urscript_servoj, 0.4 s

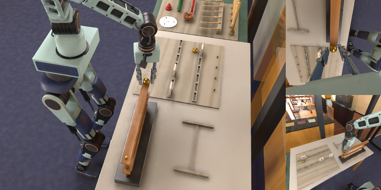R joints 76 31 74 123 -38 54 -89, 395 -101 208, 0 0 -100, -95 -32 0, 38. Torso joints 414. Base. Camera 565 -934 1145, -14 62 -77, 98 22 0
servoj([1.3332, 0.5370, 1.2874, 2.1533, -0.6555, 0.9400, -1.5597])
rq_move(185)
set_torso([0.414])
set_base([0.000, 0.000, 0.0000])

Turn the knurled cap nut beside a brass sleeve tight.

servoj([1.4079, 0.7323, 1.4582, 2.1601, -0.8592, 1.0770, -2.2811])
set_base([0.000, 0.000, -0.0001])
